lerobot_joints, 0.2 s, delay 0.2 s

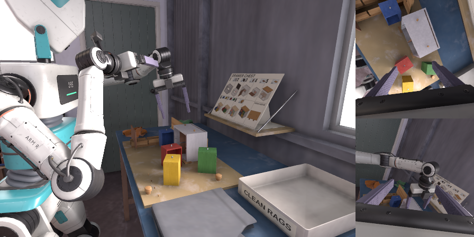R joints 49 28 -19 139 -113 66 1, 400 8 460, 45 89 -7, 86 -42 28, 128. L joints 97 21 -77 83 80 -103 -35, 553 105 267, 24 7 -97, 97 -8 23, 106. Torso joints 366. Base. Camera 423 -807 448, 15 96 -22, 99 -15 0
{"right_j1.pos": 49.4, "right_j2.pos": 27.8, "right_j3.pos": -18.5, "right_j4.pos": 139.3, "right_j5.pos": -113.4, "right_j6.pos": 66.3, "right_j7.pos": 1.1, "right_grip.pos": 100, "left_j1.pos": 97.1, "left_j2.pos": 20.9, "left_j3.pos": -76.8, "left_j4.pos": 82.5, "left_j5.pos": 80.1, "left_j6.pos": -103.4, "left_j7.pos": -34.5, "left_grip.pos": 83, "t1.pos": 365.8, "forward.pos": 0.0, "left.pos": 0.0, "turn_left.pos": 0.0}

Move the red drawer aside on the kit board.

{"right_j1.pos": 49.5, "right_j2.pos": 27.8, "right_j3.pos": -18.5, "right_j4.pos": 139.3, "right_j5.pos": -113.2, "right_j6.pos": 66.3, "right_j7.pos": 1.1, "right_grip.pos": 100, "left_j1.pos": 87.0, "left_j2.pos": 21.0, "left_j3.pos": -78.1, "left_j4.pos": 83.3, "left_j5.pos": 83.3, "left_j6.pos": -100.1, "left_j7.pos": -12.6, "left_grip.pos": 83, "t1.pos": 365.2, "forward.pos": 0.2, "left.pos": 0.0, "turn_left.pos": 0.0}
